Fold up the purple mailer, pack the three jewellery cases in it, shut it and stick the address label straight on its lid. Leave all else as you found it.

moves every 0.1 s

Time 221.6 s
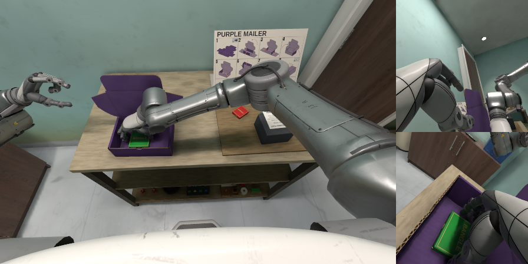C556 R438655343500600500400500497090t510499634i525603635m507607636r489604631e545576334 L391603352594534494466588466034t513484634i516415636m506453581r489457572e362587272 E497556

R501464499t500499500i500502500m500499499r500502500
R502463498
R503464498t500498500
R506466499500501500500i499500500
R519473497500503500500
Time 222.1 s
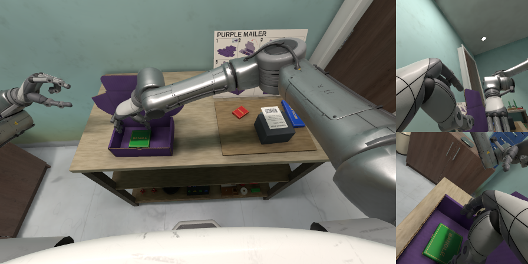C556 R440636343500600501400500498092t510497634i525605635m507606635r489605631e549564337 L391603352594534494466588466034t513484634i516415636m506453581r489457572e362587272 E497556

R536482496500504500500
R551489495499506500500e548495501
R560494494499507500500e556497497
R563496493499507500500
R563497493499507499500
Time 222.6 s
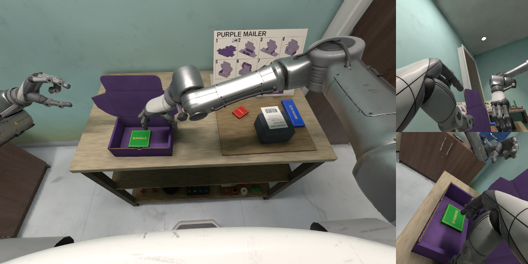C556 R469631340499600501401499511092t510497634i525605635m507606635r489605631e577562336 L390603352594534494466588466034t513484634i516415636m506453581r489457572e362587272 E497556

R563497493499508499500
R562497494499508499500
R561499498500508499500
R558501504500510499500
R554503514499512499500
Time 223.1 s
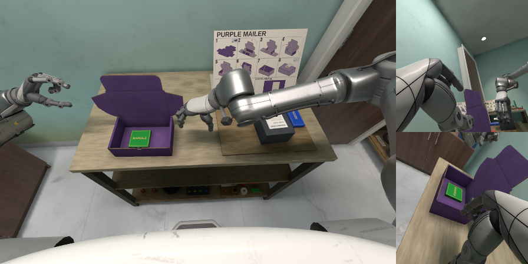C556 R501630341500600501404499528092t510497634i525605635m507606635r489605631e609562324 L390603352594534494466588466034t513484634i516415636m506453581r489457572e362587272 E497556

R550505523499513500500e533491478
R546508530499515500500
R544509535500516499500
R543509536500516499500
R543509537500517500500
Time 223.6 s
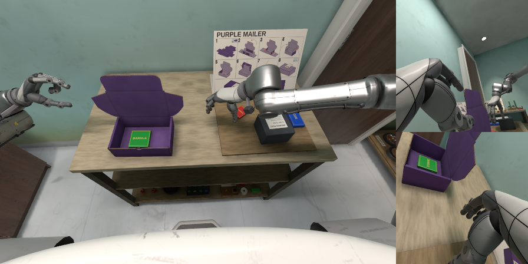C556 R525635360500600499416500555092t510497634i525605635m507606635r489605631e624560313 L390603352594534494466588466034t513484634i516415636m506453581r489457572e362587272 E497556

R543509537501517500500
R543509537501517500500
R543509537501517499500
R540508536501516499500e502503497
R525505522501510500500e500501500
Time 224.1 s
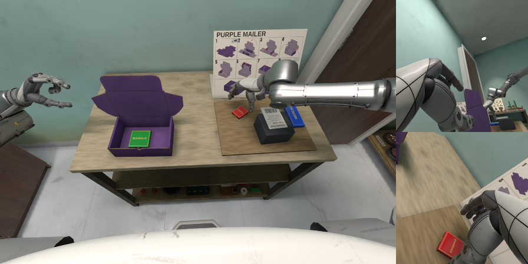C556 R547640380500600499437500577092t510497634i525605635m507606635r489605631e629562308 L390603352594534494466588466034t513484634i516415636m506453581r489457572e362587272 E497556

R509501507
hold
R500499498
hold
hold
R500500500
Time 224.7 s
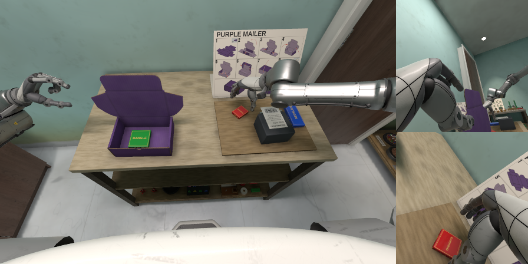C556 R548640381500600500438500578092t510497634i525605635m507606635r489605631e629561308 L390603352594534494466588466034t513484634i516415636m506453581r489457572e361587272 E497556

hold
hold
hold
R501510499t500503500i500497500m500496500r500496500
R501521499500499500500t501506500i500493500m500493500r500493500
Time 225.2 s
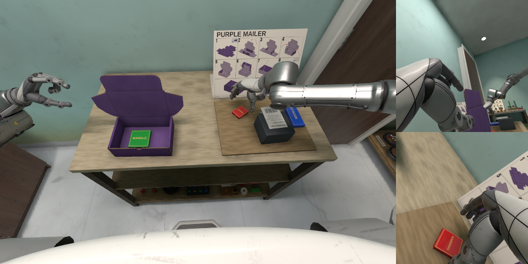C556 R548642381500600500438500578091t510498634i524604635m507605635r489605631e629563308 L390603352594534494466588466034t513484634i516415636m506453581r489457572e362587272 E497556

R501525499500498500500t501509500i500490500m500490500r500490500
R502525499t502510500i500489500m500489500r500489500
R501520499500499500500t500502500i500498500m500499500r500494500
R501516499t500511500i500494500m500497500r500496500
R501514499t500501500i500498500m500498500
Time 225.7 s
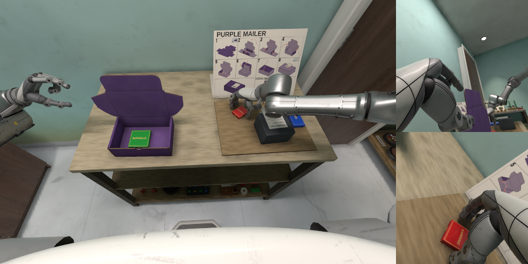C556 R548655381500600500436500576067t512510634i524592635m507595635r489592631e626570308 L390603352594534494466588466034t513484634i516415636m506453581r489457572e361587272 E497556

R500512499t501504500i500496500m500495500
R501506499t500506500i500496500r500499500
Rt501516499i500491500m500496500
Rt500511499i500494500
Rt500507499i500496500
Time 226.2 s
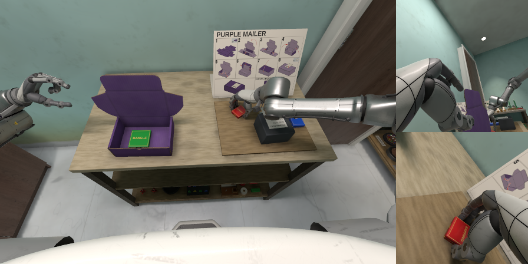C556 R548657382500600500436500576050t514521634i525586635m507589635r489591631e626573308 L390603352594534494466588466034t513484634i516415636m506453581r489457572e362587272 E497556

R501502499t500505499i500493499m500495500r500489500
Rt500514498i499488499m500493500
Rt501522495i499484498m499491499
Rt501522495m499494499
Rt502524494i499484497m500493499
Rt502524494i499483497r500496499
Rt501523494
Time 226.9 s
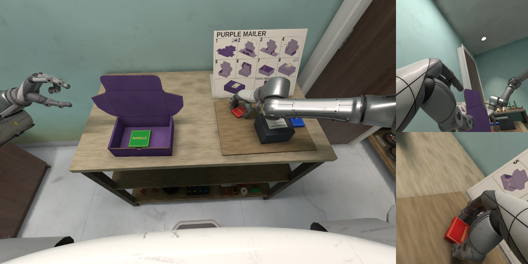C556 R548657382500600500436500577045t514523633i525584635m507584635r489583631e626573308 L390603352594534494466588466034t513484634i516415636m506453581r489457572e362587272 E497556

Rt501523494
Rt501524494
Rt501524494
R501499498t501524494
R501487498t501523494
R500473498t501524494i499484497r500497500
R498466496500501500500t501524494
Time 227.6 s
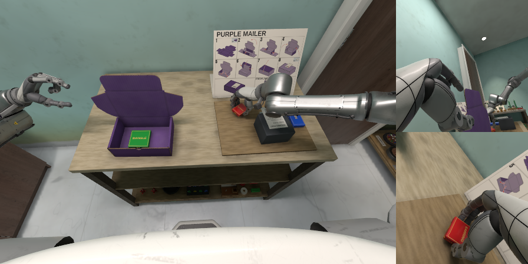C556 R548652381500600500436500577045t514522634i525583635m507583635r489583631e627569308 L390603352594534494466588465034t513484634i516415636m506453581r489457572e361587272 E497556

R492469491500502500500t501524494
R481475481500505500500t501524494r500496499e500495501
R470481471500509500500t501524494
R463485465500511500500t501524494
R459487461500512500500t501524494
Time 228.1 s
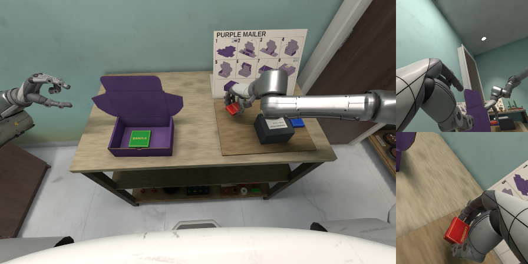C556 R535639370500600500446500584045t514522634i525583635m507583635r489583631e627570308 L390603352594534494466588466034t513484634i516415636m506453581r489457572e362587272 E497556

R457488460500512500500t501524494
R457488460499512500500t501524494e470522519
R457489460499512500500t501524494e463521522
R457489462500512500500t501524494r500497500e456523523
R455490468500511499500t501524494e449524524
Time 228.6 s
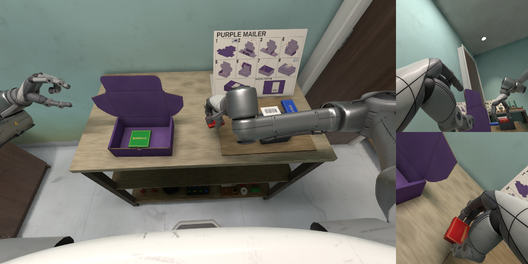C556 R512633348499600501468499595045t514522634i525583635m507583635r489583631e610583316 L390603352594534494466588466034t513484634i516415636m506453581r489457572e362587272 E497556

R455493475499510499500t501524494e442521523
R453496483499509499500t501524494r500496499e440516521
R452498490500508499500t501524494e439513518
R452500498500507500500t501524494e440510513
R451501503500506500500t501524494e443507509
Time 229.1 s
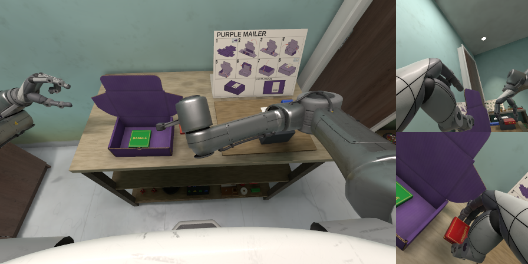C556 R486631341500600500484500599045t514522634i525583635m507583635r489583631e578592326 L390603352594534494466588466034t513484634i516415636m506453581r489457572e362587272 E497556

R451502506500506500500t501524494e444504506
R451502507500506500500t501524494e445501504
R451502507501506501500t501524494r500497500e447491505
R455501506501506501500t501524494e451476509
R473500504t501524494e470480507
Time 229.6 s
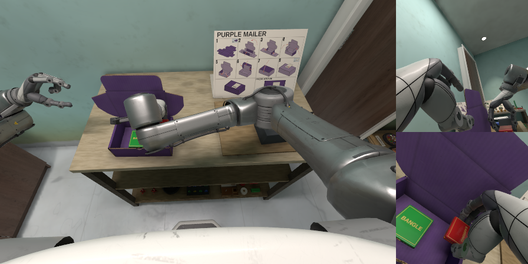C556 R459633345501600500497500600045t514522634i525583635m507583635r489583631e549588329 L391603352594534494466588466034t513484634i516415636m506453581r489457572e362587272 E497556

Rt501524494r500496499e491493502
R502499500t501524494
Rt501524494
Rt501524494
Rt501524494
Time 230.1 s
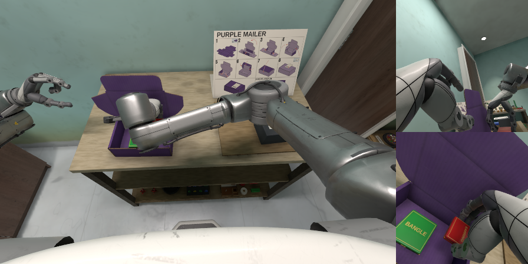C556 R457633345500600500497500600045t514522634i525583635m507583635r489583631e547587330 L391603352594534494466588466034t513484634i516415636m506453581r489457572e362587272 E497556

R500506499t501524494
R500518499500501500500t501524494
R501527499t501524494
R501529500t501524494e500511495
R501529499t501524494e500510495
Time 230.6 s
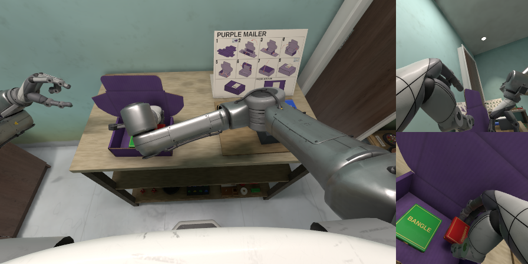C556 R457643345500600500498500600045t514522634i525583635m507583635r489583631e547591327 L391603352594534494466588466034t513484634i516415636m506453581r489457572e362587272 E497556

R501529499t501524494e499512493
R501527499t501524494e499511493
R501522499t501524494r500497500
R501516499t501524494
R502512499t501524494
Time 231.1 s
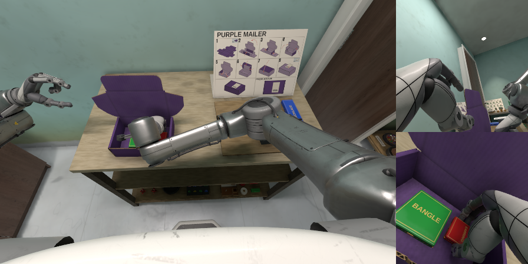C556 R457657345500600500498500600045t514522634i525583635m507583635r489583631e546597324 L391603352594534494466588466034t513484634i516415636m506453581r489457572e362587272 E497556

R502508499t501524494m499493498r500496499
Rt501524494
Rt501524494
Rt501523494
Rt501523494
Rt500512498i499492499m500497499r500498500
Rt500501500i500501500m500500501r500501500
Rt500499500m500501500
Ri500501500m500501500r500501500
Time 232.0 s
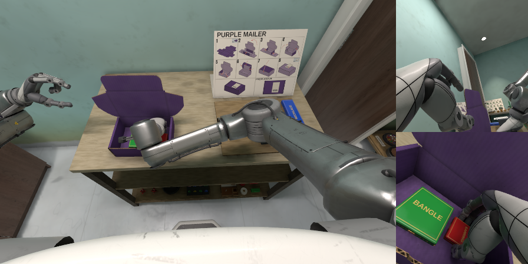C556 R457659345500600500498500600048t514520634i525584635m506584635r489584631e547598324 L391603352594534494466588466034t513484634i516415636m506453581r489457572e362587272 E497556

Ri500501500m500502500r500501500
Rt500499500r500502500
Rt499497500i500504500m500504500r500504500
Rt499496500i500505500m500505500r500503500
Ri500505500m500505500
Rt499496500i500504500m500504500
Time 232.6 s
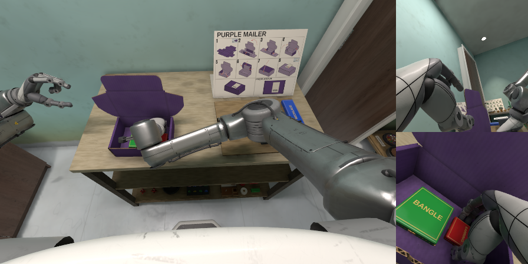C556 R457659345500600500498500600054t513518633i525588635m506588635r489587631e547598324 L391603352594534494466588466034t513484634i516415636m506453581r489457572e362587272 E497556

Ri500503500
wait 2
Rm500500501
R501492499
R501478499t500498501i500498501m500498501
R501468499t500502500i500498500m500499500e500485509
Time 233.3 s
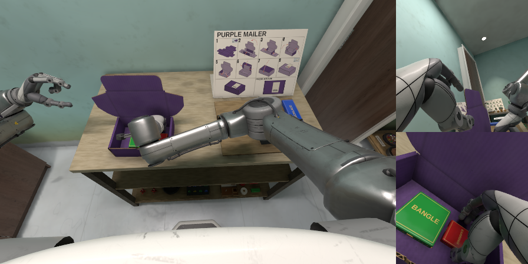C556 R457653345500600500498500600058t513515634i525589636m506589636r489587631e547597324 L391603352594534494466588466034t513484634i516415636m506453581r489457572e362587272 E497556

R501465499t500508500i500495500m500499500e499482510
R501464499t500499500i500498500m500498500e499484509
R502465498500499500500t500498500e500485508
R511470497500496500500
R525477495500493499500t500498500
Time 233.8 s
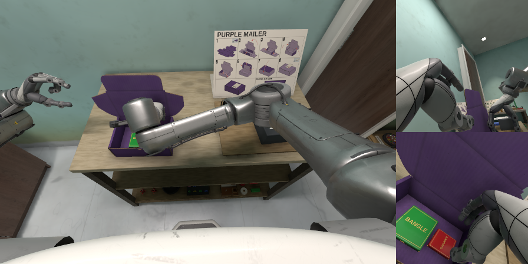C556 R460636345500600500494500600055t513516634i525587636m506587636r489587631e550588329 L391603352594534494466588466034t513484634i516415636m506453581r489457572e362587272 E497556

R540484493500488500500
R553490491500484500500e563488504
R560494490499482500500e571484499
R561495490499482499500e575483492
R560495492499482499500e575481485
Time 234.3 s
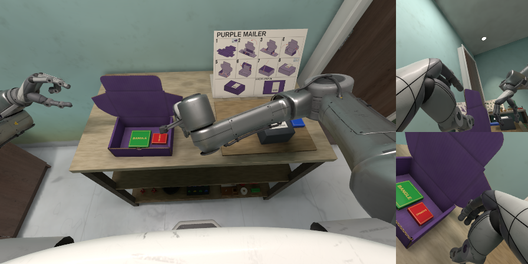C556 R489631341500600501464499593056t513515634i525587636m506587636r489587631e583581330 L390603352594534494466588466034t513484634i516415636m506453581r489457572e362587272 E497556

R559496497499481500500e575477478
R559497503499481500500e575471472
R559498510499481500500e568464468
R559499515499481500500e560460465
R559499518500481500500e550458465
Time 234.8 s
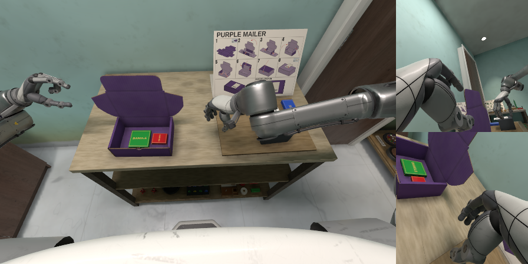C556 R520630346500600500433500574056t513515634i525587636m506587636r489587631e621565315 L390603352594534494466588466034t513484634i516415636m506453581r489457572e362587272 E497556

R558499520500482500500
R558499521499482500500
R556499521499482500500
R551499519499484501500
R547498518500485501500
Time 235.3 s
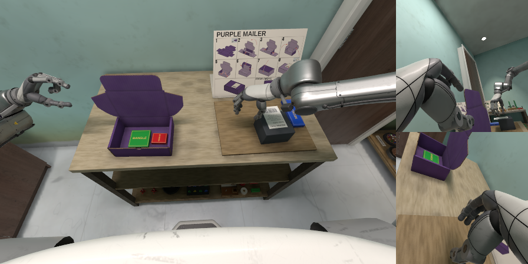C556 R549629357500600500412500547056t513515634i525587636m506587636r489587631e636540301 L390603352594534494466588466034t513484634i516415636m506453581r489457572e361587272 E497556

R543498517500487500500
R539498516500489499500e497481500
R537498514500489499500e506509494
R544499514499486499500e508521494
R553499518499483499500e504522499
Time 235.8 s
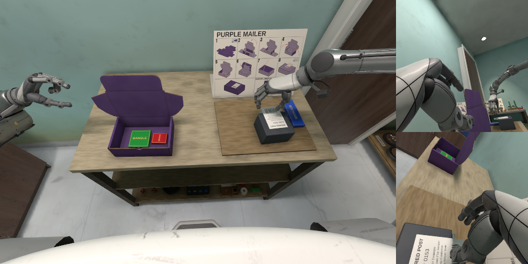C556 R572629366500600501403500524056t513515634i525587636m506587636r489587631e637534298 L390603352594534494466588466034t513484634i516415636m506453581r489457572e361587272 E497556

R556499520499481500500e499521505
R556500520499481500500e494519510
R554505520499484499500
R551512519499487499500
R546523516499492499500
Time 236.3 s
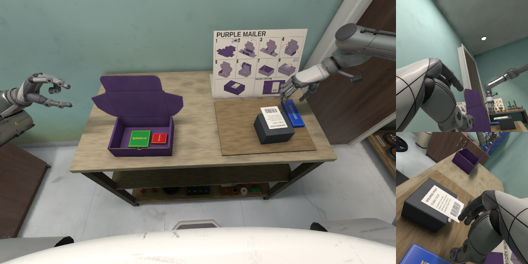C556 R601632378499600500400499494056t513515634i525587636m506587636r489587631e635546303 L390603352594534494466588466034t513484634i516415636m506453581r489457572e361587272 E497556

R540532513500497499500
R526525507500499498500
R510511501
hold
R500499498
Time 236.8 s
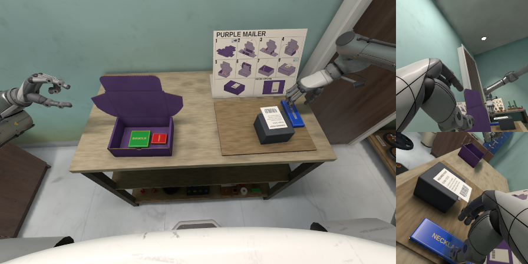C556 R609641381500600500400500492056t513515634i525587636m506587636r489587631e630555307 L390603352594534494466588466034t513484634i516415636m506453581r489457572e361587272 E497556

R501500499t500499500i500501500m500501500r500501500
R501509499t499496500i500504500m500505500r500504500e493505508
R501519498t499494500i500506500m500506500r500506500
R502523498500499500500
R502524498
